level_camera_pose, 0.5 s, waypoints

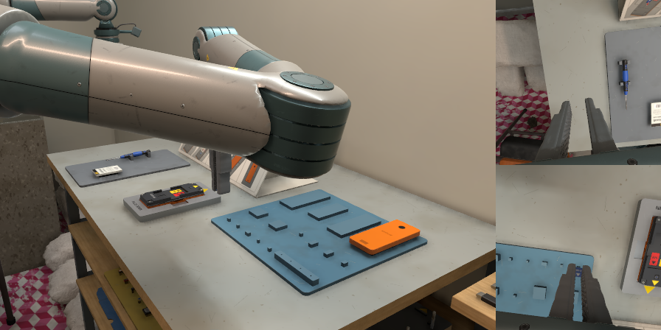R -51 314 781, 1 100 0, -54 0 84, 10. L -398 245 1283, 0 100 0, 58 -1 -81, 23. Base. Camera 402, 0 33 94, 100 0 0
R487579445501600500446500584010 L401561571500600500558499419023 B500500500

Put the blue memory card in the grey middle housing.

R473579455500600500445500584001
